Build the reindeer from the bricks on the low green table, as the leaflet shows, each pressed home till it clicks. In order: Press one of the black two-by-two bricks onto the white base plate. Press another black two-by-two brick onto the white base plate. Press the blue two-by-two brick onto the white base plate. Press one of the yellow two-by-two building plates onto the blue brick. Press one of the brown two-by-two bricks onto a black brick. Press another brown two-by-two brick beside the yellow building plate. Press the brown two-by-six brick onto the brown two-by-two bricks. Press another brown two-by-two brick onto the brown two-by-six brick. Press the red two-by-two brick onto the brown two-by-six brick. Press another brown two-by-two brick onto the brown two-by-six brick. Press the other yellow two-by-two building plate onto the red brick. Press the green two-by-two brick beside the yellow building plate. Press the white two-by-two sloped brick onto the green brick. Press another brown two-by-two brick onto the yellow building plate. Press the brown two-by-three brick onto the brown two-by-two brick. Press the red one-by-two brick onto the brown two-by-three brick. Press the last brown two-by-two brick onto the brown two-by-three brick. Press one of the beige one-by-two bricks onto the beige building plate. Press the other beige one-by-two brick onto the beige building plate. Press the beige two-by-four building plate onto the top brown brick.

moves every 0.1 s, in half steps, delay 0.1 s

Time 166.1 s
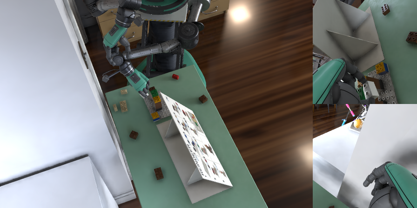C557 R444764471512597477412500452029t515516624i515577625m507544574r490540566l479539559e415764550 L455855493520597516435501576013t516472624i516433625m506456563r490457556l478458551e511801530

L512478516500460502500e484448500
L512480518500460500500e490456504
L512480516502460500500e488462504
L514478514502460500500e490462504
L514478514502460500500e492466504
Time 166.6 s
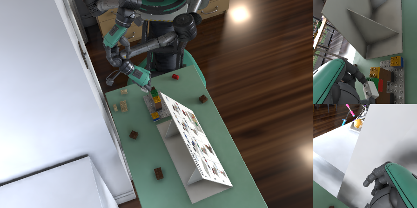C557 R445764471512597477412500452029t515516624i515577625m507544574r490540566l479539559e415764550 L458850497513597522413500549013t516472624i516433625m506456563r490457556l478458551e508789531

L512478516500460500500e496466506
L510482518500460500500e498470506
L510490518502460500500e500480504
L510502518502460500500e504494500
L512512514502462500500e508506496
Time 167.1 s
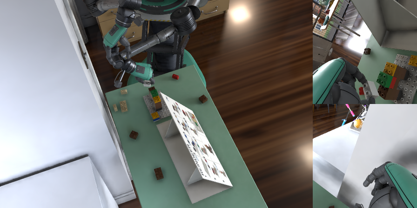C557 R445764471512597477412500452029t515516624i515577625m507544574r490540566l479539559e415764550 L461846501505597525402500519013t516472624i516433625m506456563r490457556l478458551e507781532

L514522510500462500500
L514524508500460500500
L512524506500460500500
L510522506502464500500e508514496
L506522504502468502500e504502498
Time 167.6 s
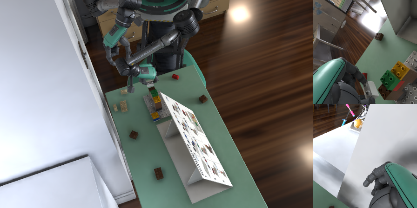C557 R445764471512597477412500452029t515516624i515577625m507544574r490540566l479539559e415764550 L464851504495597525402500481013t516472624i516433625m506456563r490457556l478458551e510784530

L504524502500478502500e502500500
L504528502500488500500
L502520502
hold
hold
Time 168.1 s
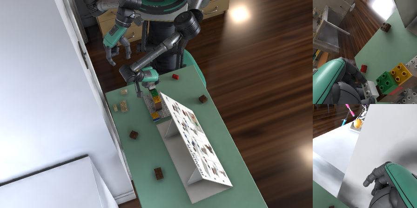C557 R445764471512597477412500452029t515516624i515577625m507544574r490540566l479539559e415764550 L465857505491596525407500464013t516472624i516433625m506456563r490457556l478458551e510786530

hold
hold
hold
L500498500
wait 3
L502504496502502498500
L502508490504502498500e490520502
L502510492e492524500
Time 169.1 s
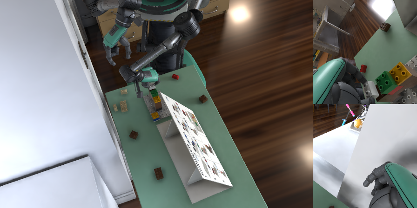C557 R445764471512597477412500452029t515516624i515577625m507544574r490540566l479539559e415764550 L465857504491596525406501465013t516472624i516433625m506456563r490457556l478458551e510787530

L502510496e498520498
L502506498e502512500
L502506500e502514498
L502504498e502512498
L500508500e502514500
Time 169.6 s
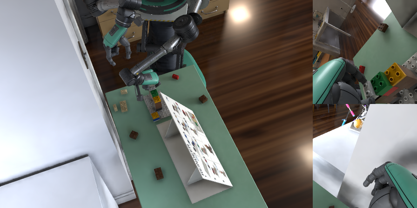C557 R445764471512597477412500452029t515516624i515577625m507544574r490540566l479539559e415764550 L465859503492596526406501465013t516472624i516433625m506456563r490457556l478458551e509791530

L500512500e500514500
L500516500e498516500
L500522502e498518500
L500528502e498520500
L500528502t504462483i506539481
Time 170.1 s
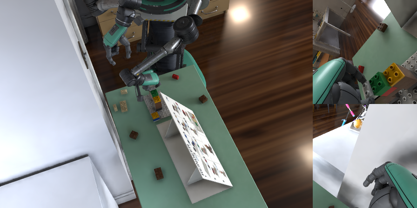C557 R445764471512597477412500452029t515516624i515577625m507544574r490540566l479539559e415764550 L465860503492596526406501465013t515472624i516432625m506456563r490457556l478458551e509794530

hold
hold
hold
L500512504
L500502504e502492498
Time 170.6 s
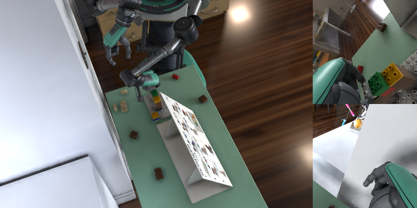C557 R445764471512597477412500452029t515516624i515577625m507544574r490540566l479539559e415764550 L465861503492596526406501465013t513472623i515433625m506456563r490457556l478458551e509795530

L498496504e496486498
L498492502
L498492502
L500494502
hold
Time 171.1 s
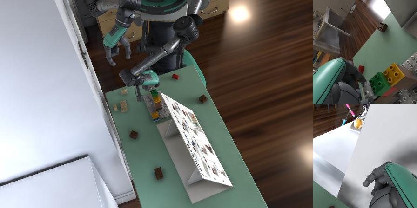C557 R444764471512597477412500452029t515516624i515577625m507544574r490540566l479539559e415764550 L465859503492596526406502465013t514472624i516433625m506456563r490457556l478458551e509793530

hold
hold
hold
L500496502498496498500
L500496502498494496500
